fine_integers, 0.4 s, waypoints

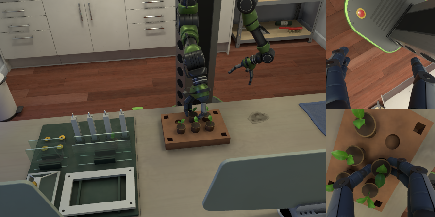R 460 -455 817, 2 -26 -97, -100 -8 0, 29, tips 0 -24 144, 12 22 146, -12 23 146. L 78 217 561, -28 -20 -94, -77 -53 34, 126, tips 0 75 145, 12 -74 147, -12 -74 147. Base. Camera 1222 -1052 1640, -67 40 -63, 53 85 -3
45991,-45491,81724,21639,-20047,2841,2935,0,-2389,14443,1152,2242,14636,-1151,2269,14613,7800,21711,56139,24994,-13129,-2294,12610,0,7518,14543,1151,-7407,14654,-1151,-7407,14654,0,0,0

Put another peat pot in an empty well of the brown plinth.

45920,-45512,81069,21640,-20044,2862,1442,0,-1889,14342,1151,1742,14536,-1152,1869,14513,7794,21714,56138,24998,-13131,-2293,12610,0,7520,14542,1152,-7410,14652,-1151,-7410,14652,1,5,1
